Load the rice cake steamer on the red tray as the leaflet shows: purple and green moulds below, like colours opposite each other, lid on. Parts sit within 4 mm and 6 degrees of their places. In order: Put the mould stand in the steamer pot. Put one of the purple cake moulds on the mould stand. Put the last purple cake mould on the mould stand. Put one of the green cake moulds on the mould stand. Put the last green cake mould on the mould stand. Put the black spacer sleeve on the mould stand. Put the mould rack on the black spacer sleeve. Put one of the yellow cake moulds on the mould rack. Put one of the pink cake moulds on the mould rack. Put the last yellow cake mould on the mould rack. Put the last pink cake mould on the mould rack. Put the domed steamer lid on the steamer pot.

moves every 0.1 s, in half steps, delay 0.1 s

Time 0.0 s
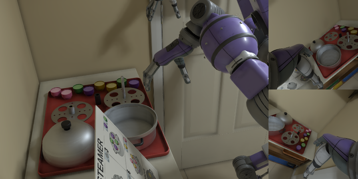C530 R523598563500600500400500494096t515488623i521606624m504606625r487607622e609578595 L515611451500600500600500506096t515512623i521394624m504394625r487393622e567592387

hold
L500490500
L500474500
L500464500
L500464500
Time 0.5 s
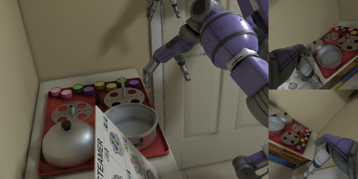C530 R523598563500600500400500494096t515488623i521606624m504606625r487607622e609578595 L515608451500600500600500506096t515512623i521394624m504394625r487393622e567591388

L500476500
L500490500
L500498500
hold
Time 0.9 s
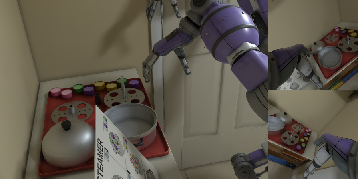C530 R523598563500600500400500494096t515488623i521606624m504606625r487607622e609578595 L515604451500600500600500506096t515512623i521394624m504394625r487393622e567588389

hold
B505502503
B517506511
B531512520
B537514524
B534513521
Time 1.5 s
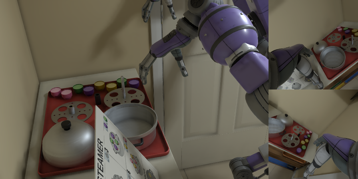C530 R515598557500600500400500491096t515488623i521606624m504606625r487607622e600578592 L511603445500600500600500509096t515512623i521394624m504394625r487393622e563588385

B519507512
hold
B499500501
B500500501
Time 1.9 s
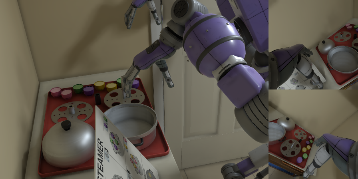C530 R501598547500600500401501487096t515488623i521606624m504606625r487607622e586578585 L502604435500600500599500513096t515512623i521394624m504394625r487393622e558588377

B503501502
B505501502
B506502503
B506502504
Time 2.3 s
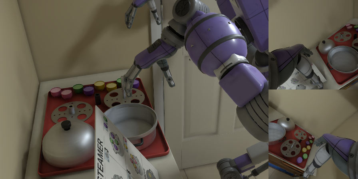C530 R501598546500600500401500487096t515488623i521606624m504606625r487607622e585578585 L502604434500600500599500513096t515512623i521394624m504394625r487393622e558588377

B507503505
B507503505
B508503505
B509503506
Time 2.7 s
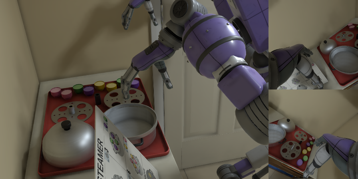C530 R498598543500600500401500486096t515488623i521606624m504606625r487607622e581578583 L500604431500600500599500514096t515512623i521394624m504394625r487393622e557588374

B510503506
B510504506
B510504506
B510504507
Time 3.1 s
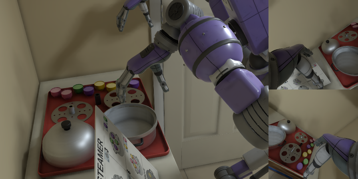C530 R493598539500600500401500484096t515488623i521606624m504606625r487607622e576578580 L497604427500600500599500516096t515512623i521394624m504394625r487393622e555588371

B510504507
B510504507
B511504507
B511503507
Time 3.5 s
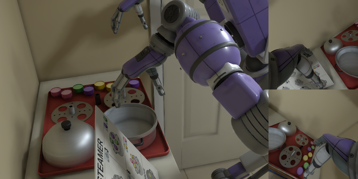C530 R488598534500600500402500482096t515488623i521606624m504606625r487607622e570578577 L494604422500600500598500518096t515512623i521394624m504394625r487393622e553588367

B510503506
B509503506
B509504506
B509504506
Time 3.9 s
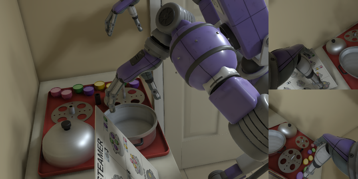C530 R482598530500600500402500480096t515488623i521606624m504606625r487607622e564578574 L491604418500600500598500520096t515512623i521394624m504394625r487393622e551588364

B508503505
B507502505
B506502504
B506502504
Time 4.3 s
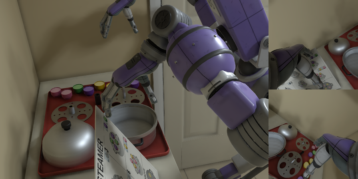C530 R478598525500600500402500479096t515488623i521606624m504606625r487607622e559578571 L489604414500600500598500521096t515512623i521394624m504394625r487393622e550588361

B505502503
B504501502
B503501502
hold
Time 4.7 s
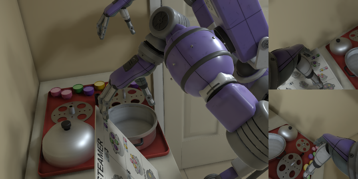C530 R476598523500600500403500478096t515488623i521606624m504606625r487607622e556578570 L488604412500600500597500522096t515512623i521394624m504394625r487393622e549588359

hold
hold
B501501501
B502501501
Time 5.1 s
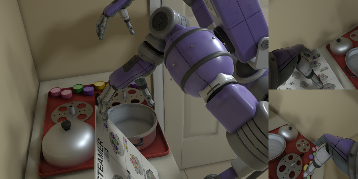C530 R476598522500600500403500477096t515488623i521606624m504606625r487607622e555578569 L488604411500600500597500523096t515512623i521394624m504394625r487393622e549588359

B503501502
B504501502
B504501502
B504501502
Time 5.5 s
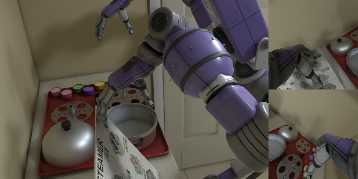C530 R474598521500600500403500477096t515488623i521606624m504606625r487607622e554578568 L487604410500600500597500523096t515512623i521394624m504394625r487393622e548588358

B504502503
B505502504
B505502504
B505502503
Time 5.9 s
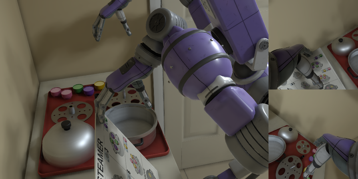C530 R472598519500600500403500476096t515488623i521606624m504606625r487607622e551578567 L486604408500600500597500524096t515512623i521394624m504394625r487393622e547588357

B505502503
B505502503
B504501503
B504501502
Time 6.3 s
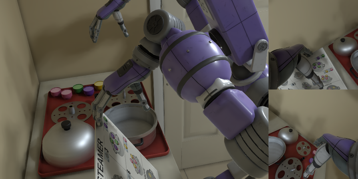C530 R470598516500600500403500475096t515488623i521606624m504606625r487607622e549578565 L484604405500600500597500525096t515512623i521394624m504394625r487393622e547588355

B503501502
B502501501
B502501501
hold
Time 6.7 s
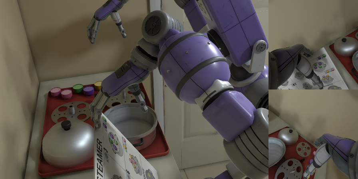C530 R468598515500600500403500475096t515488623i521606624m504606625r487607622e547578564 L484604404500600500597500525096t515512623i521395624m504394625r487393622e546588354

Li500499499
Li500498499
hold
Li500499500
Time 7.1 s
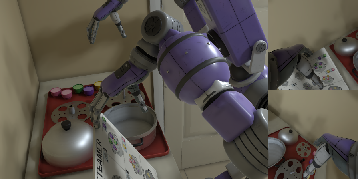C530 R468598515500600500403500475096t515488623i521606624m504606625r487607622e547578564 L483604404500600500597500525096t515512623i521395624m504394625r487393622e546588353

hold
hold
hold
Ri501500500r500492501
Ri502500500m501500500r500462496
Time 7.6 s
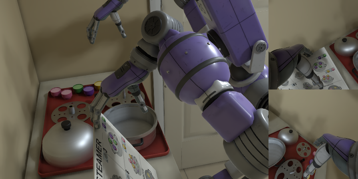C530 R468598515500600500403500475096t515488623i521606624m504606625r487607622e547578564 L483604404500600500597500525096t515512623i521394624m504394625r487393622e546588353

Rm502500500r502438471
Ri502500500m502500500r502448450
Rr503474455
Rr501496474
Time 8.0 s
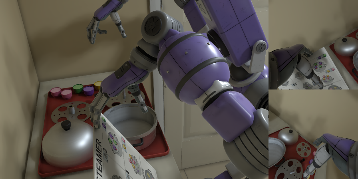C530 R468598515500600500403500475096t515488623i523605624m506606625r489544593e547578564 L483604404500600500597500525096t515512623i521394624m504394625r487393622e546588353

Rr500500491
Rr500501496
R504510501t500505501i500491501m500494500 L504500489
R510526502t500511501i500486501m500489500 L508500469
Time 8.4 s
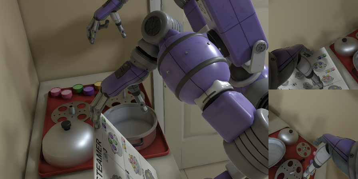C530 R468598515500600500403500475096t515488623i524605624m506606625r490540567e547578564 L483604404500600500597500525096t515512623i521394624m504394625r487393622e546588353

R519548505t500511501i500487500m500488500 L512500455
R525564508t500513500i500489500m500488500 L512500453
R527578509t500512500i500488500m500488500 L510500467
R525588506t500513500i500487500m500488500 L505500485
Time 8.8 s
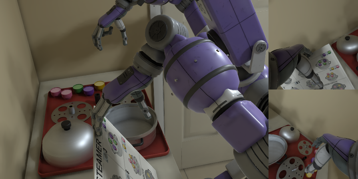C530 R472607516500600500403500475075t515501624i524589625m506593625r490540566e548585569 L485604396500600500597500525096t515512623i521394624m504394625r487393622e550591349

R523588506t500512500i500488500m500488500
R517582505t500511500i500488500m500488500
R512570502t500510500i500495500m500488500 L500500500
R506556499t500509500i500495500m500495500e445634492 Le500500500
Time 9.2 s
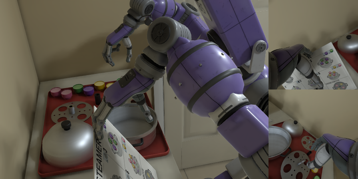C530 R476625517499600500403499475044t515516624i524573625m506577625r490540566e545606576 L486604394500600500597500525096t515512623i521394624m504394625r487393622e551591348

R502538500t500503500i500497500m500495500
Rt500503500m500497500
Rt500503499i500498499m500498499
Rt501514497i499493498m500494498r500500498
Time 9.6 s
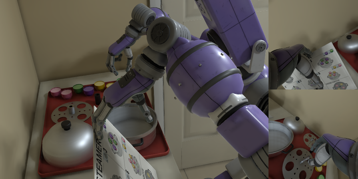C530 R477633517500600499403500475030t515523624i524568625m506569625r490540566e537626574 L486604394500600500597500525096t515512623i521394624m504394625r487393622e551591348

Rt500501500i500499500m500499500r500500499
R500512500t500507498i499497499m500496499r500500498
R500532500500498500500t499495501i500504501m500502501r500500501
R500544498
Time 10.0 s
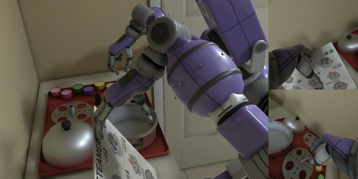C530 R477633517500600500403500475020t515530623i523564624m506566624r490540565e537627574 L486604394500600500597500525096t515512623i521394624m504394625r487393622e551591348

R500544500
R500534500t500498501
R500526500
R500516500
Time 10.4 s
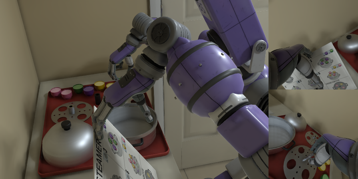C530 R477642517500600500403500474026t515527624i523567625m506567625r490540566e536639571 L486604394500600500597500525096t515512623i521394624m504394625r487393622e551591348

R500508500
hold
hold
Rt500506500i500496500m500495500
hold
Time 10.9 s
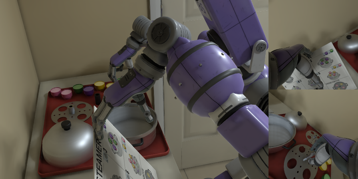C530 R477644517500600500403500474026t515526624i523567625m506567625r490540566e536642571 L486604394500600500597500525096t515512623i521394624m504394625r487393622e551591348

Rt500505500i500495500m500495500
Rt500505500i500495500m500495500
Rt500504500i500495500m500495500
Rt500505500i500495500m500495500
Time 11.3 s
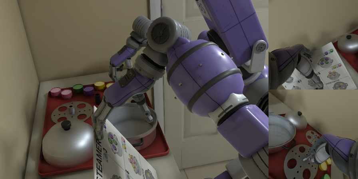C530 R477644517500600500403500474013t515533625i523562625m506561625r490540566e536641571 L486604394500600500597500525096t515512623i521394624m504394625r487393622e551591348

Rt500505500i500495500m500495500
Rt500499500i500495500m500495500
Rt500502499i500499499m500499499
Rt501507498i499498499m500498499r500500499
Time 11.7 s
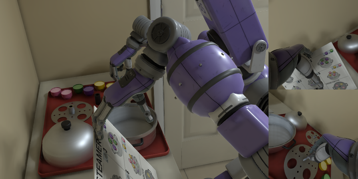C530 R477644517500600500403500474006t515536625i524557626m506556626r490540566e536641571 L486604394500600500597500525096t515512623i521394624m504394625r487393622e551591348

Rt501511497m500499499r500500497
Rt501509497i499497499
R500496502i499496498m500497498r500500497
R499490508m500496498r500500497
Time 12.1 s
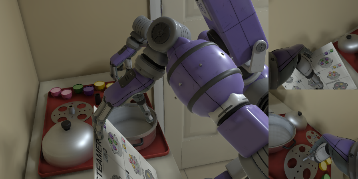C530 R477644517500600500403500474004t515538624i523557626m506556626r490540564e536641571 L486604394500600500597500525096t515512623i521394624m504394625r487393622e551591348

R498478510
R500464510t500507498r500500497
R501444506
R500422500
